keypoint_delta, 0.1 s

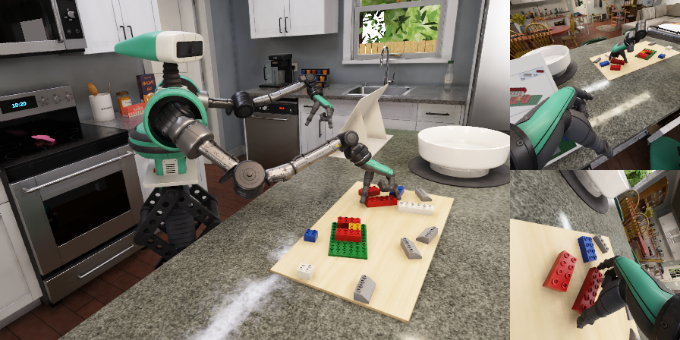R 365 519 1009, 1 96 -28, 100 0 7, 72, tips 15 -12 123, 16 105 124, 6 43 74, -10 40 66, -21 39 59. L 247 386 1473, -32 87 -38, -75 1 66, 72, tips 15 12 123, 16 -106 124, 6 -43 75, -10 -40 67, -21 -39 59. Base. Camera 1468, -3 36 93, 100 7 0

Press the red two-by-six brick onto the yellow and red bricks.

R500500500520500501480500499t500505502i499489502m500500500r500501500l500500500 L500500500497500503503500497t500500500i500500500m500500500r500500500l499500500 B500500500
